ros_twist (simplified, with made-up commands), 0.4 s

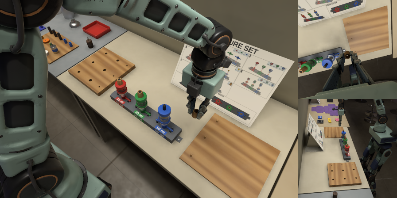R 439 -206 1056, 1 -2 -100, -13 -99 1, 21. Base. Camera 72 -305 1587, 48 39 -78, 56 -83 -6

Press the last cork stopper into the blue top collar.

twist: {linear: {x: -0.032, y: 0.210, z: 0.037}, angular: {x: 0.00, y: 0.00, z: 0.00}}
gripper: {position: 0.000}
cmd_vel: {linear: {x: 0.000, y: 0.000}, angular: {z: 0.000}}
